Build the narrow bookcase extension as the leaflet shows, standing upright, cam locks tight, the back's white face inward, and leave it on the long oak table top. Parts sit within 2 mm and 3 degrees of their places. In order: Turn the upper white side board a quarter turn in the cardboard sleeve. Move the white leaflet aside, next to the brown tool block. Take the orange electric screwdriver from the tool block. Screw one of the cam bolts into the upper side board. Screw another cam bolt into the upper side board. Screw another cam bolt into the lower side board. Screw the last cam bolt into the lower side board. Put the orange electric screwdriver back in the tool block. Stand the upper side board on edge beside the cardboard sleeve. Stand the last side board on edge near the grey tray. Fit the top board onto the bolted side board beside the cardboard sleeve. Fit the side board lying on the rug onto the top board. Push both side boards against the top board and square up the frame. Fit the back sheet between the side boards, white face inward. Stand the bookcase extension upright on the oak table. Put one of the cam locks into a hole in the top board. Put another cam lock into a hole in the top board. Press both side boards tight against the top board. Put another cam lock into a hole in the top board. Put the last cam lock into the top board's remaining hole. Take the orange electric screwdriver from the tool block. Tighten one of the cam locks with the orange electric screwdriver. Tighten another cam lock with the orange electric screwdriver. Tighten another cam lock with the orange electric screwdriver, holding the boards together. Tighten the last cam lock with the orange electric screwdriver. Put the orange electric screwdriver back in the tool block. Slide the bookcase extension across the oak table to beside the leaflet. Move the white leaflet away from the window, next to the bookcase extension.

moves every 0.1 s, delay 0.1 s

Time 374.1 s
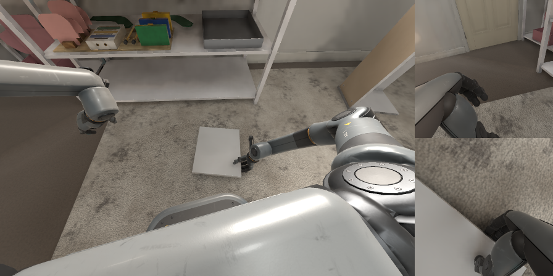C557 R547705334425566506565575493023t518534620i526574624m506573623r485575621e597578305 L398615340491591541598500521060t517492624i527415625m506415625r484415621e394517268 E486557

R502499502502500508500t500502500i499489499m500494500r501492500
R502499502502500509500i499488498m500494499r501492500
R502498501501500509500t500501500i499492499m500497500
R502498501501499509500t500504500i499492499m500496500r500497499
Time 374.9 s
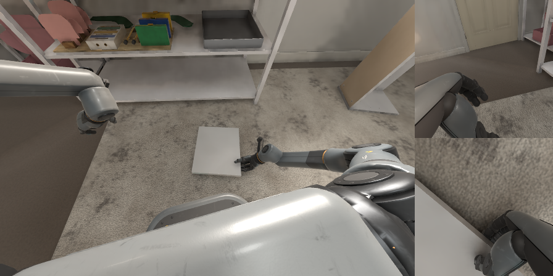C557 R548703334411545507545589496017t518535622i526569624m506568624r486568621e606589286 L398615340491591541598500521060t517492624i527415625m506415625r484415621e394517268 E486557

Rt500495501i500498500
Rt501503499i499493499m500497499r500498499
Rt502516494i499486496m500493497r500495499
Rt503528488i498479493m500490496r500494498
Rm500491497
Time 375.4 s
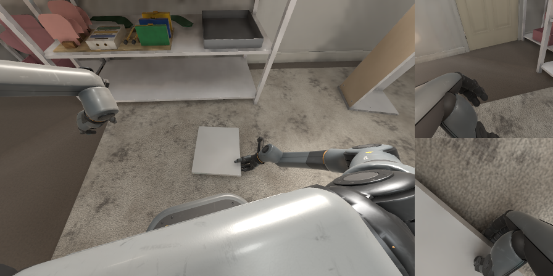C557 R548703335411545507545589496016t518535621i525568625m506567624r486567621e606589286 L398615340491591541598500521060t517492624i527415625m506415625r484415621e394517268 E486557

Rt503524489i498480493m500490497r500495498
R499499500500500499500m500489497
R497490500500500496500i498479493
R495480500499500493500
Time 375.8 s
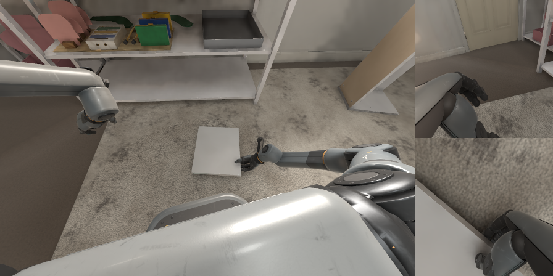C557 R548703334412546508546589496013t518537621i525567624m506566624r486566621e606589286 L398615340491591541598500521060t517492624i527415625m506415625r484415621e394517268 E486557

R493471500499500490500
R491466500498499487500
R491462500498499486500
R490463501498500486500
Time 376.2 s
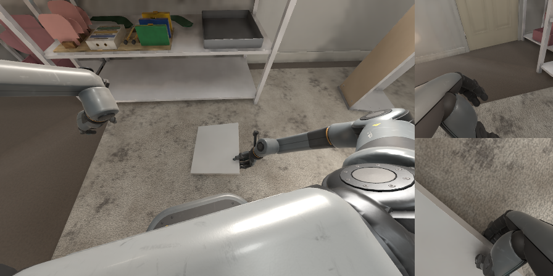C557 R544690335420559507559581495013t517536621i525566624m506566624r486566621e606573299 L398615340491591541598500521060t517492624i527415625m506415625r484415621e394517269 E486557

R487465500498500486500t504526488i499482494
R484466501499499486500
R481468502499499486500t505529487i498481494m500489496r500496499e479470519
R479469502498500486500
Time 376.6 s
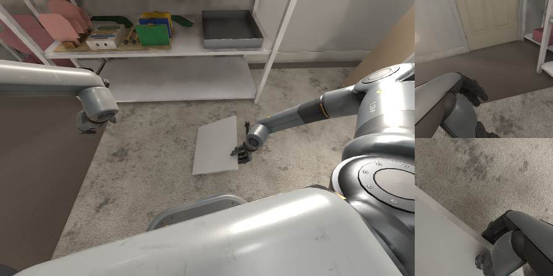C557 R538675335433574506574567494012t516536621i525565624m506565624r486566620e598555312 L398615340491591541598500521060t517492624i527415625m506415625r484415621e394517269 E486557

R476471502498500486500
R474473502499500487500
R471475502499500487500
R470478502499500487500
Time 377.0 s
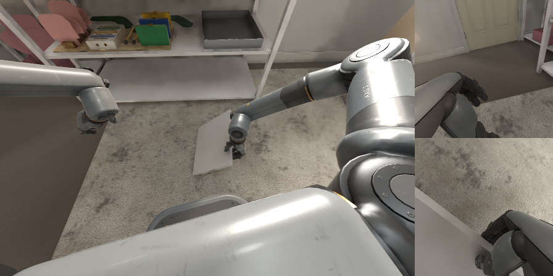C557 R528664336450586505586551493012t516536622i525564624m506565624r486566621e587547319 L398615340491591541598500521060t517492624i527415625m506415625r484415621e394517269 E486557

R468480502499500487500t506530485r500496499
R467482503498500487500
R465484504498500487500
R465487503499500488500
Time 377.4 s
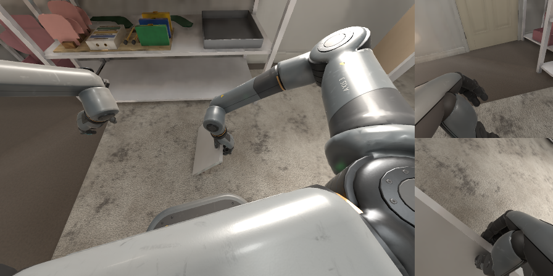C557 R515656337468595503594532492012t516535622i525564624m506564624r486565621e571545326 L398615340491591541598500521060t517492624i527415625m506415625r484415621e394517269 E486557

R463489503499499488500
R463492503498499487500
R463495503498500488500
R465498503499500489500
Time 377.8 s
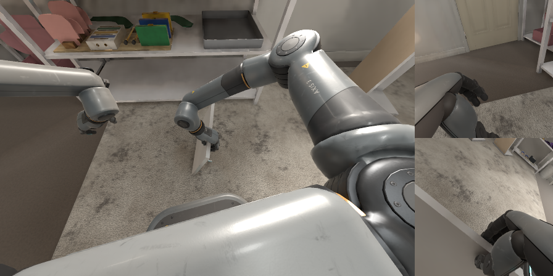C557 R501651338488599501599512492012t517535622i525564624m506564624r486565620e550547328 L398615341491591541598500521060t517492624i527415625m506415625r484415621e394517269 E486557

R471500501499500491500
R479501500499500494500
R489503499t506531484m500491497
R495504498499500500500
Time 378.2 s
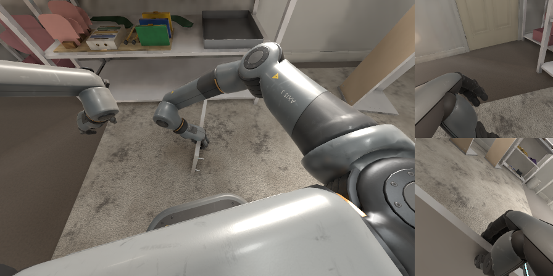C557 R491649340501600501600500491012t517535622i525564624m506564624r486564620e533552325 L398615340491591541598500521060t517492624i527415625m506415625r484415621e394517269 E486557

hold
hold
R493504498
R486504499499501501500
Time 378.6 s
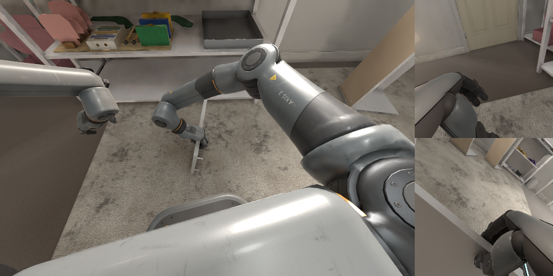C557 R490649340501600501600499491012t518536622i525564624m506564624r486564620e532552325 L398615341491591541598500521060t517492624i527415625m506415625r484415621e394517269 E486557

R483504499
R484504498499501501500
R484505498
R485507497498501501500t504524489i499486495m500493498r500499500
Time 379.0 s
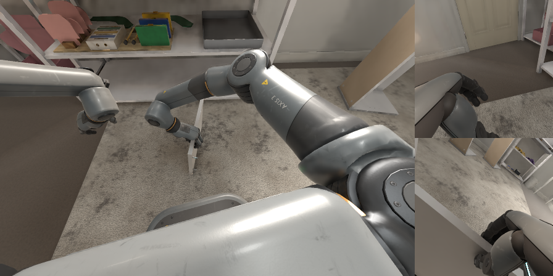C557 R484649341501600501599499490012t518535622i525564624m506564623r486564620e527554323 L398615341491591541598500521060t517492624i527415625m506415625r484415621e394517269 E486557

R491507497t501508498i500495499m500498500
Rt499500500i500501500m500501500r500501500
R498506496499500502500t499499500i500501500m500501500r500502500
Rt499498500i500502500m500502500r500503500
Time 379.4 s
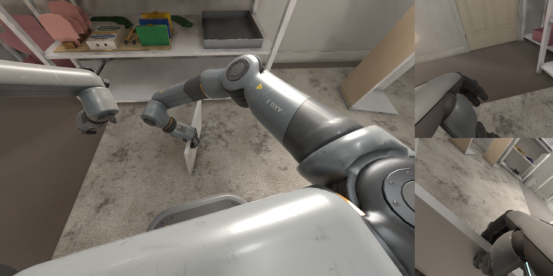C557 R481649341501600501599499489015t519534623i525565625m506565624r486564620e524556322 L398615341491591541598500521060t517492624i527415625m506415625r484415621e394517269 E486557

Rt499498500i500502500m500502500r500503500
Rt499493500i501506500m500506500r499506500
Rt499489500i501507500m500507500r499506500
Ri500504500m500505501
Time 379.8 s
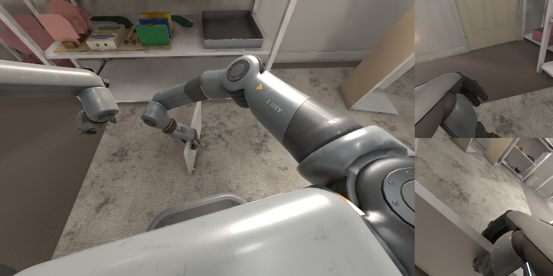C557 R481650340500600500599500489023t518529623i526569625m506569624r485569620e524556322 L398615340491591541598500521060t517492624i527415625m506415625r484415621e394517269 E486557

Rt499494501r500502501
hold
hold
hold
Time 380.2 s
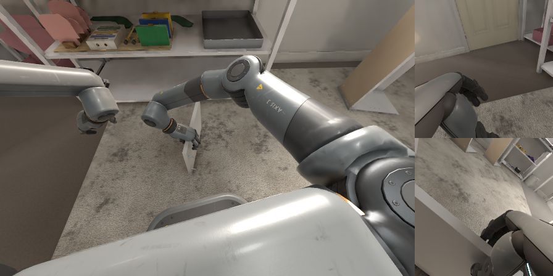C557 R481650340500600500599500489034t517521624i526572625m506572625r485572621e524556322 L398615340491591541598500521060t517492624i527415625m506415625r484415621e394517269 E486557

hold
R500501501
R501502507502500500500
R502504514503500499500
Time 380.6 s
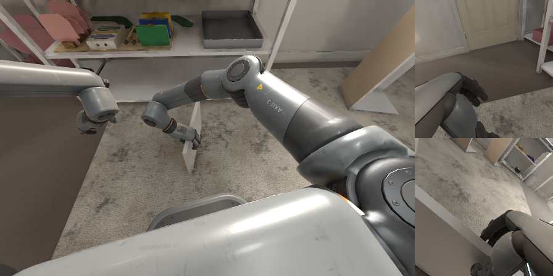C557 R481650341500600500599500489034t517521624i526572625m506572625r485572621e524557322 L398615340491591541598500521060t517492624i527415625m506415625r484415621e394517269 E486557

R502505519504500499500
R502505523505500499500
R502504525506500500500
R502504524506500500500
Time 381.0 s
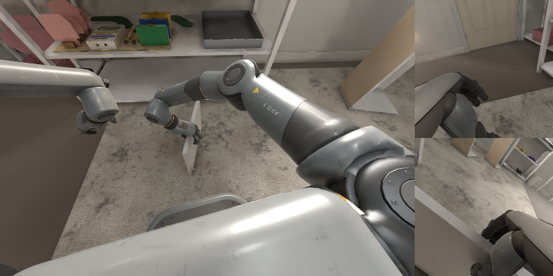C557 R482652350501600507599500489034t517521624i526572625m506572625r485572621e523558321 L398615340491591541598500521060t517492624i527415625m506415625r484415621e394517269 E486557

R503504524506500500500
R503503524505500500500
R502502520504500499500
R501502514504500499500
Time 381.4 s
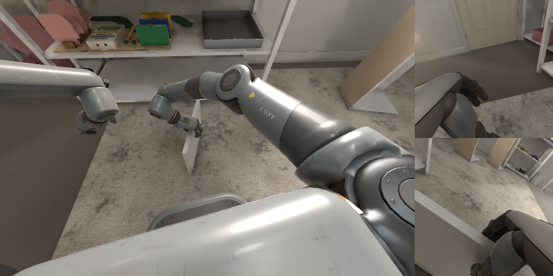C557 R483652360502599515599500489034t517521624i526572625m506572625r485572621e521560320 L398615340491591541598500521060t517492624i527415625m506415625r484415621e394517269 E486557

R500502507
R500501502
hold
Rt500505500i500497500m500497500r500497500
Rt500507500i500495500m500495500r500495500
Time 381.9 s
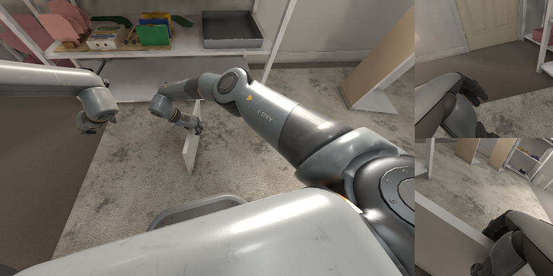C557 R484653363502598517599500489034t517521624i526572625m506572625r485572621e520561319 L398615340491591541598500521060t517492624i527415625m506415625r484415621e394517269 E486557

Rm500495500r500495500
Rt500505500i500495500m500494500r500494500
Rt500505500i500495500m500494500r500494500
Rt500505500i500495500m500494500r501494500
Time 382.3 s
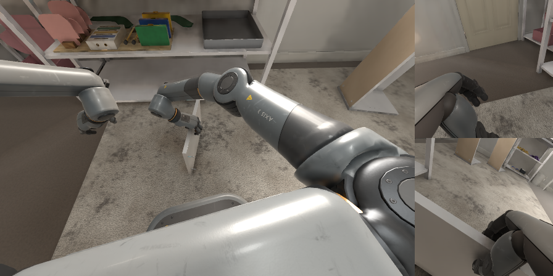C557 R484653363502598517599500489021t517528624i525566625m506566625r486566621e520561319 L398615340491591541598500521060t517492624i527415625m506415625r484415621e394517269 E486557

Rt500501500i500495500m500494500r501494500
Rt500499500i500495500m500494500r501494500
Rt501508498i500497499m500498499
Rt502523492i499491496m500496497
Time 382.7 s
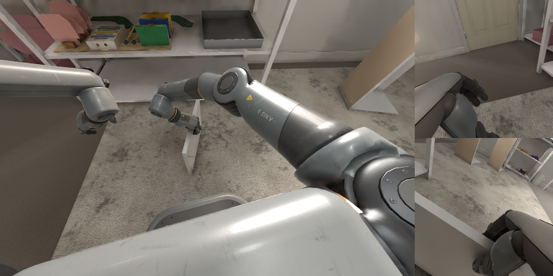C557 R484652363502598517599500489016t517528624i525561625m506560625r486559622e520561319 L398615341491591541598500521060t517492624i527415625m506415625r484415621e394517269 E486557

Rt504536485i499486494m500494496r500495498
Rt505537483i499483493m500491496r501493497
Ri499482493m500490496
hold
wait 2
